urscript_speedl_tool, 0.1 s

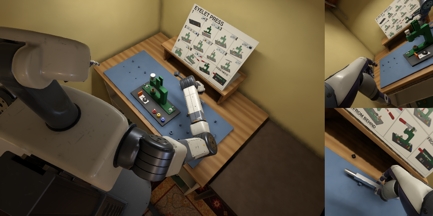R 234 898 651, 0 100 0, 75 0 66, 0, tips 14 36 124, 16 57 126, 6 44 68, -10 40 60, -21 40 54. L -349 740 662, 23 94 25, -64 34 -69, 71, tips 15 12 123, 15 -105 123, 6 -44 74, -10 -41 66, -22 -40 59. Base. Camera 961, 4 86 52, 100 -5 0

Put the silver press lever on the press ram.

speedl(in_tool([0.000, 0.000, 0.000, 0.00, 0.00, 0.00]), a=5) # right
rq_move(255) # right
set_thumb([0.000, 0.000, 0.000]) # right
set_index([0.000, 0.000, 0.000]) # right
set_middle([0.000, 0.001, -0.014]) # right
set_ring([0.000, 0.000, 0.000]) # right
set_little([-0.001, 0.007, -0.010]) # right
speedl(in_tool([0.000, 0.000, 0.000, 0.00, 0.00, 0.00]), a=5) # left
rq_move(65) # left
set_thumb([0.000, 0.000, 0.000]) # left
set_index([0.000, 0.000, 0.000]) # left
set_middle([0.000, 0.000, 0.000]) # left
set_ring([0.000, 0.000, 0.000]) # left
set_little([0.000, 0.000, 0.000]) # left
set_base([0.000, 0.000, 0.00])
